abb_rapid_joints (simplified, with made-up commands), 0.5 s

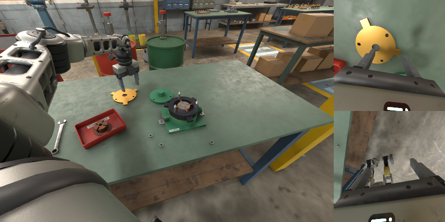R joints 118 58 -95 122 -67 98 -115, 341 -215 1067, 0 0 -100, 0 -100 0, 110. L joints 95 59 -111 51 -77 79 70, 495 536 896, 0 0 -100, 98 -18 0, 75. Torso joints 393. Base. Head 34 43. Camera 109 46 1271, 61 41 -68, 56 -83 0
T_ROB_R: MoveAbsJ [117.9,58.1,-94.7,122.0,-67.2,98.3,-115.0], v10, fine, tool0;
T_ROB_R: g_MoveTo 110.0;
T_ROB_L: MoveAbsJ [95.4,59.1,-111.3,51.0,-77.4,78.8,70.1], v10, fine, tool0;
T_ROB_L: g_MoveTo 75.2;
Set_torso [392.7];
Set_base [0.0,0.0,0.0];
Set_head [34.1,43.0];

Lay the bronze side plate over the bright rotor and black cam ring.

T_ROB_L: MoveAbsJ [91.5,58.0,-111.0,49.3,-76.5,75.6,69.2], v60, fine, tool0;
